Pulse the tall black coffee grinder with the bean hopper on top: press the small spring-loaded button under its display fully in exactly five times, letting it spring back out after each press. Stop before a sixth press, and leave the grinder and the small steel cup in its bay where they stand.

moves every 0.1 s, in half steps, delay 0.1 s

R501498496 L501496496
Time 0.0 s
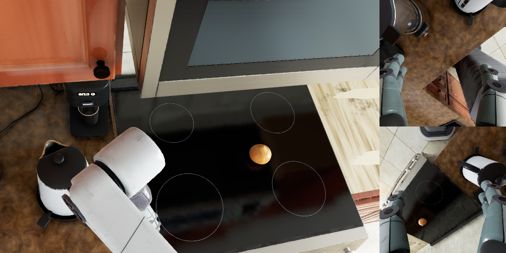C560 R500680300500600500416500554126t500425646i512574647m488574647e551637219 L411706307500600500584500446126t500575645i512426647m488426647e327678281

R498506507504498501500t500506500i500494500m500494500
R494520524511496503500t500512500i500489500m500489500
R491536546520494507500t500511500i500489500m500489500
R487550563527492510500t500509499i500490499m500490499
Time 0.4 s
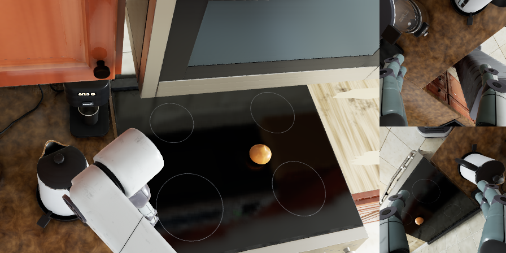C560 R499683304498600505415496552115t500434646i512565647m488565647e551638220 L411706307500600500584500446126t500575645i512426647m488426647e327678281

R488558573532490511500t500507500i500489500m500489500 L501498498
R488558575534490510500t500506500i500489500m500489500e508540515
R488558575534490510500t500506500i500488500m500488500e506542515
R488560575534490510500t500506500i500489500m500489500e504548517
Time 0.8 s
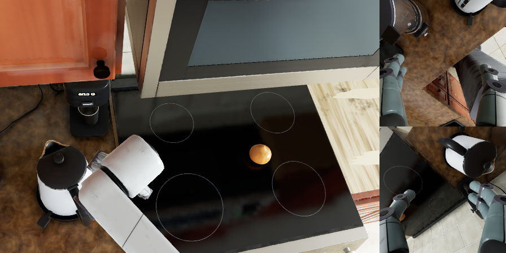C560 R496696321490596526412479543093t500442646i512553647m488553647e553646223 L411706307500600500584500446126t500575645i512426647m488426647e327677281

R488558575534490510500t500507500i500489500m500489500e503552518
R489558577534490512500t500508500i500488500m500488500e501556518
R489560577534490512500t500509500i500489500m500489500
R489560577534490510500t500509500i500495500m500495500
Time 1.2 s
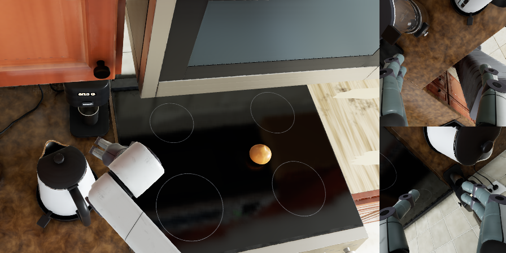C560 R493709338480586546412464530071t500451646i512539647m488539647e553657226 L411706307500600500584500446126t500575645i512426647m488426647e327678281

R484556576534490510500t500509500i500496500m500496500
R482556575534490510500t500509500
R479560578536490511500t500500499
R479558578536490511500t500507499i500492499m500492499
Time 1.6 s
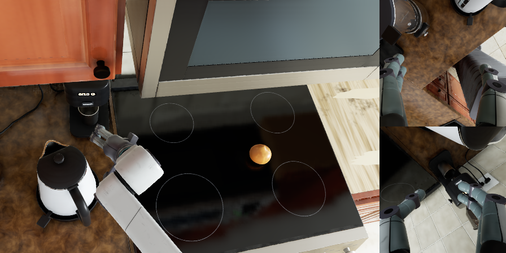C560 R490721356471572563413453514056t500461646i512534647m488534647e550671231 L411706307500600500584500446126t500575645i512426647m488426647e327678281

R477554570532490511500t500503500i500499500m500499500e449566525
R477548564529492509500t500506499i500496499m500496499
R481534548524494506500t500502500i500503500m500503500
R486526535517496504500
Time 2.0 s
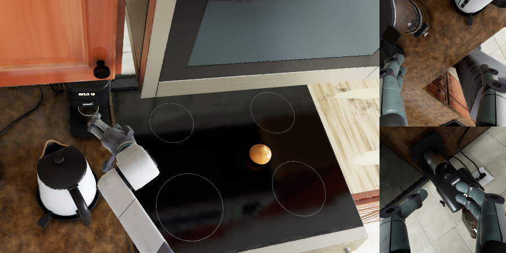C560 R484733371462555574416445497048t500465645i512530646m488530646e541684237 L411706307500600500584500446126t500575645i512426647m488426647e327678281

R492510518511498503500
R497502505
hold
hold
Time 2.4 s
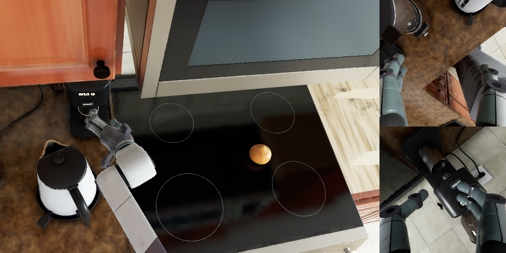C560 R483735375459550577417444492050t500466645i512533646m488533646e535690239 L411706307500600500584500446126t500575645i512426647m488426647e327678281

hold
hold
hold
R500494492
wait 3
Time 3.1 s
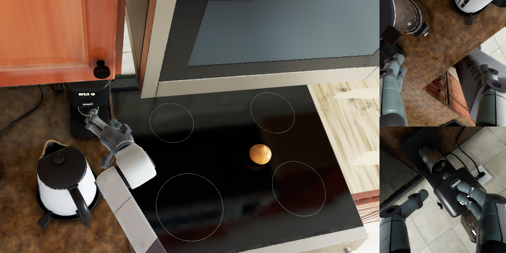C560 R483735375459550577417444493050t500466645i512533646m488533646e535690238 L411706307500600500584500446126t500575645i512426647m488426647e327678281

R490508502
R481520513
R477524516
R483518515
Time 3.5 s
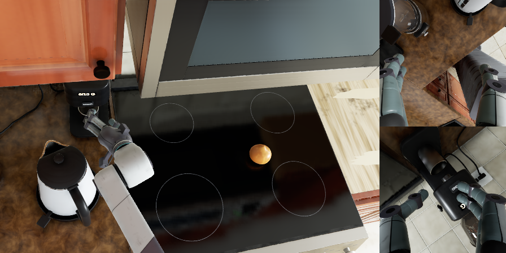C560 R481738377459550576417444492050t500466645i512533646m488533646e531691240 L411706307500600500584500446126t500575645i512426647m488426647e327678281

R487514514
R492508508
R494504501
hold
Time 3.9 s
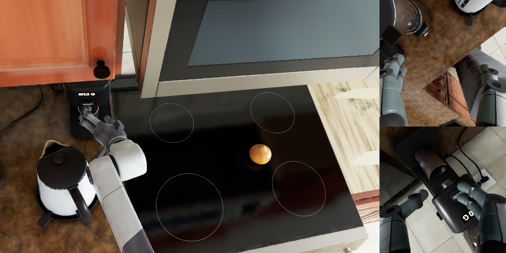C560 R478742381459550576417444492050t500466645i512533646m488533646e521694242 L411706307500600500584500446126t500575645i512426647m488426647e327677281

hold
hold
hold
R500494494
R502494491
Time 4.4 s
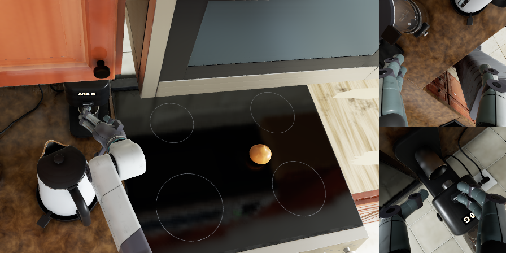C560 R477742381459550577417444492050t500466645i512533646m488533646e519694242 L411706307500600500584500446126t500575645i512426647m488426647e327677281

R502494491
hold
hold
hold
R499496496
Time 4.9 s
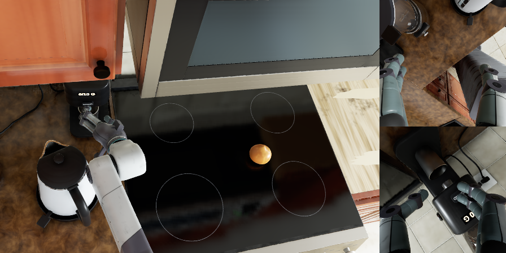C560 R478742381459550577417444492050t500466645i512533646m488533646e520694242 L411706307500600500584500446126t500575645i512426647m488426647e327677281

R498498499
R496498501
R497500503
R497498503
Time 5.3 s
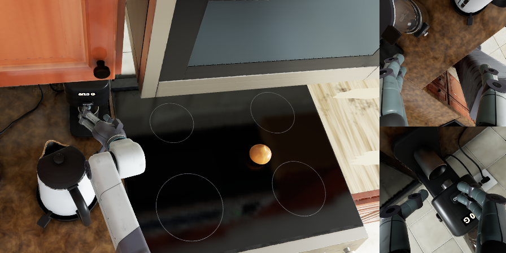C560 R477742382459550577417444492050t500466645i512533646m488533646e517694243 L411706307500600500584500446126t500575645i512426647m488426647e327677281

R498498499
R499496496
hold
hold
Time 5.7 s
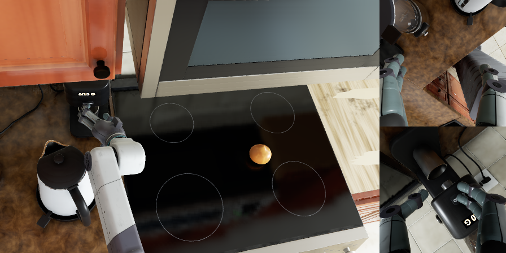C560 R477742383459550577418444492050t500466645i512533646m488532646e510694243 L411706307500600500584500446126t500575645i512426647m488426647e327677281

R502496493m500501501
hold
hold
hold
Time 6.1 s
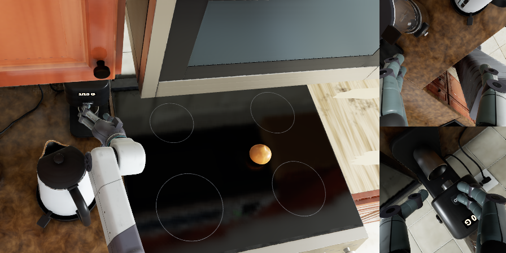C560 R477743383459550577417444492050t500466645i512533646m488533646e510694243 L411706307500600500584500446126t500575645i512426647m488426647e327677281

hold
hold
R499494494
R501492496500502500500
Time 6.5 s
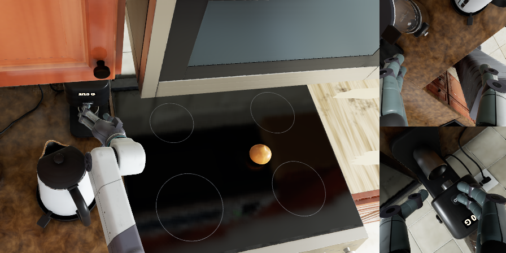C560 R477742383459550577417444492050t500466645i512533646m488533647e510694243 L411706307500600500584500446126t500575645i512426647m488426647e327677281

R502490491
R504494483m500501501
R503498481
R501496487
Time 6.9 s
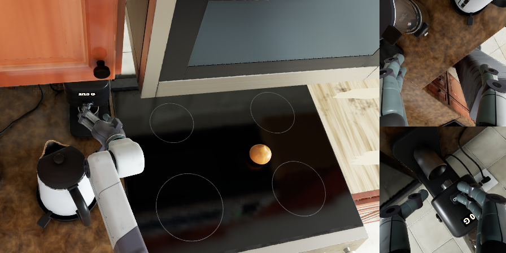C560 R477742382460550577417444493050t500466645i512533646m488533647e515694243 L411706307500600500584500446126t500575645i512426647m488426647e327677281

R499488502502500500500
R498494509m500499499
hold
hold
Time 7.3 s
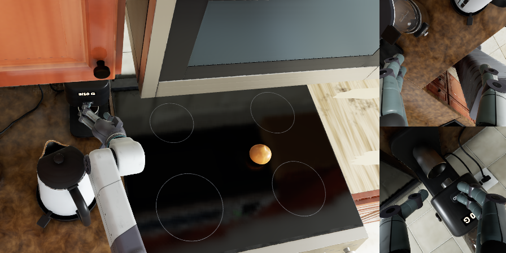C560 R477742383460549577417444492050t500466645i512533646m488532646e512694243 L411706307500600500584500446126t500575645i512426647m488426647e327678281

R504494491
R503498481498500500500
R503500481m500502500
R501498487m500502500
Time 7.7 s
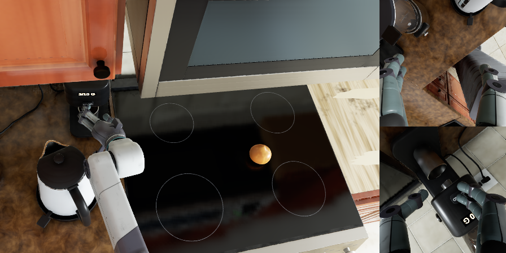C560 R477742382460550577417444493050t500466645i512533646m488532646e516694243 L411706308500600500584500446126t500575645i512426647m488426647e327677281

R499490502m500501500
R498492507
R494500500
R499500494m500500501
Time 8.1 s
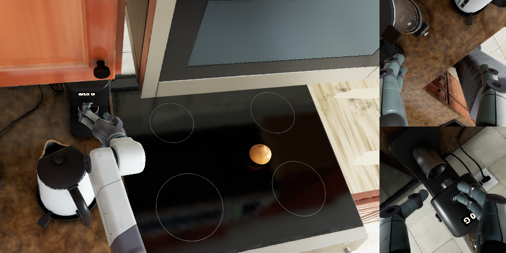C560 R477742383459550577417444492050t500466645i512533646m488533646e512694243 L411706307500600500584500446126t500575645i512426647m488426647e327678281

R504494491
R506494482m500501501
R505498480
R501498487
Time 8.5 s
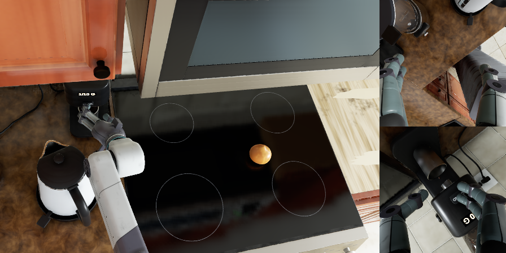C560 R477742382460550577417444493050t500466645i512533646m488533647e515694243 L411706307500600500584500446126t500575645i512426647m488426647e327677281

R497490503
R496494507
hold
hold
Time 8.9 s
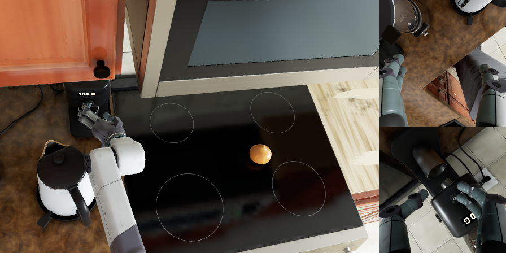C560 R477742383459549577417444492049t500466645i512533646m488532646e511694243 L411706307500600500584500446126t500575645i512426647m488426647e327678281

R506494490
R504496483
R503498481
R501498487m500501500
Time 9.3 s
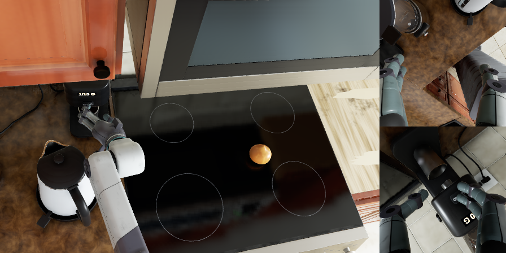C560 R477742382460550577417444493050t500466645i512533646m488533647e515694243 L411706307500600500584500446126t500575645i512426647m488426647e327677281

R499490502
R496494507
R494500501
hold
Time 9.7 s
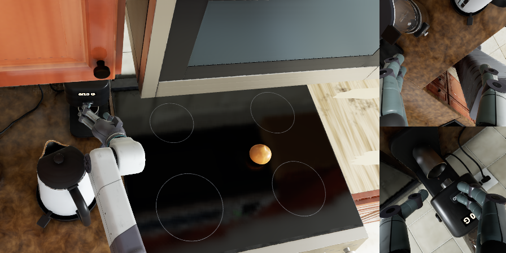C560 R477742383459549577417444492050t500466645i512533646m488532646e512694243 L411706307500600500584500446126t500575645i512426647m488426647e327678281

R506494490m500501501
R505496480e558510493
R503498481
Rm500501500
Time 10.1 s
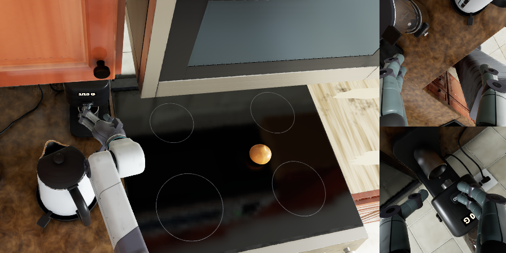C560 R477742382460550577417444493050t500466645i512533646m488533647e516695243 L411706308500600500584500446126t500575645i512426647m488426647e327677281

hold
Rm500500499
Rm500499500
hold
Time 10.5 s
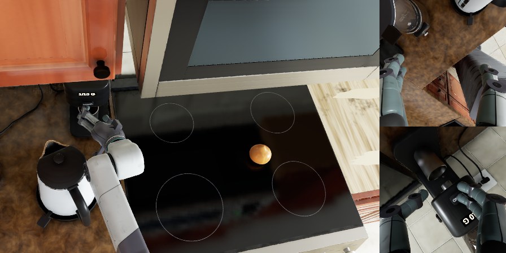C560 R477742381460550577417444492050t500466645i512533646m488533646e518695242 L411706307500600500584500446126t500575645i512426647m488426647e327678281

hold
hold
R502496491
R502496491
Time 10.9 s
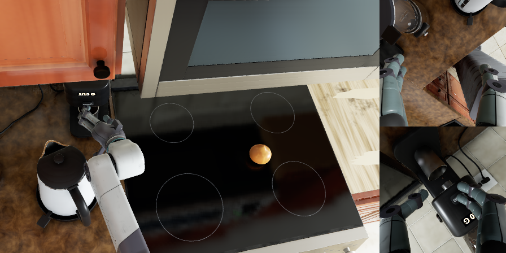C560 R477742381459550577417444493050t500466645i512533646m488533647e518695242 L411706307500600500584500446126t500575645i512426647m488426647e327677281

R502496493
hold
hold
hold
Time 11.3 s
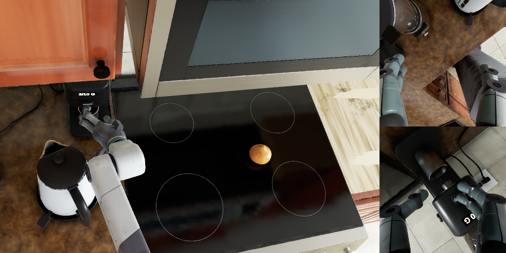C560 R477742381460550577417444493050t500466645i512533646m488533647e518695242 L411706307500600500584500446126t500575645i512426647m488426647e327677281

R511490479t500498500i500502500m500502500
R523484461t500493500i500508500m500508500
R540478445t500487500i500513500m500513500
R545474435t500483500i500517500m500517500
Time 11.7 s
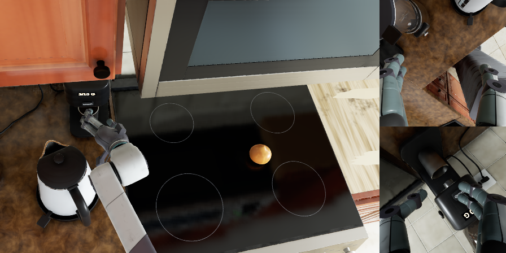C560 R480741377460550577417445493058t500462645i512537646m488536647e527695240 L411706307500600500584500446126t500575645i512426647m488426647e327677281

R551472431t500482500i500518500m500519500
R549470434t500482500i500519500m500519500
R543472442t500481500i500519500m500517500e570488459
R539476449t500482500i500517500m500514500
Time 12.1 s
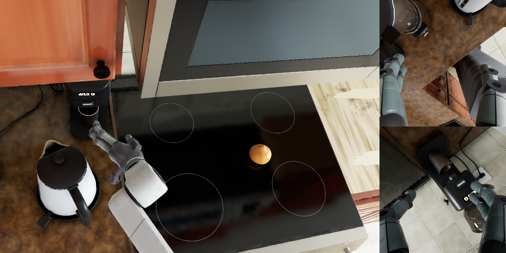C560 R491735364460550577417444493101t500440646i512559647m488559647e549694231 L411706307500600500584500446126t500575645i512426647m488426647e327678281

R531482461t500490501i500510500m500510500
R520484474i500506500m500508500
R511490485t500497500
Rt500498499
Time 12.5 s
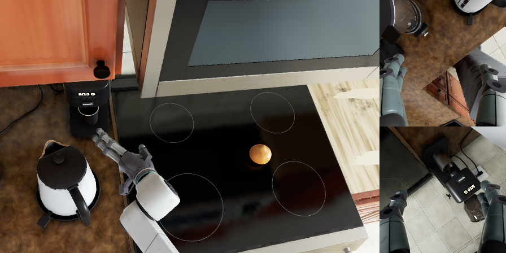C560 R496732357460550577417444493126t500427646i512573647m488573647e558693224 L411706307500600500584500446126t500575645i512426647m488426647e327678281

hold
hold
hold
hold
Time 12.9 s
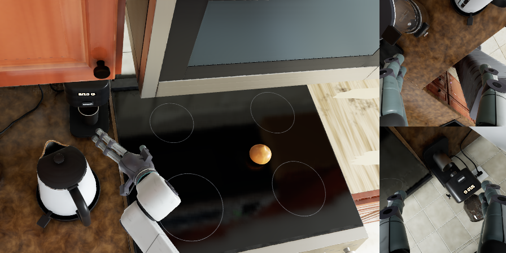C560 R497732357460550577417444493126t500425645i512574647m488574647e559692223 L411706307500600500584500446126t500575645i512426647m488426647e327678281

R500498498
R500498500
hold
hold
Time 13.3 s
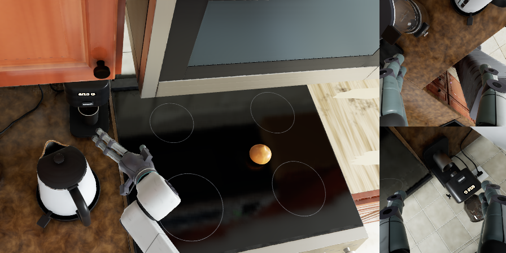C560 R497732357460550577417444493126t500425645i512574647m488574647e559692224 L411706307500600500584500446126t500575645i512426647m488426647e327678281

hold
hold
hold
hold
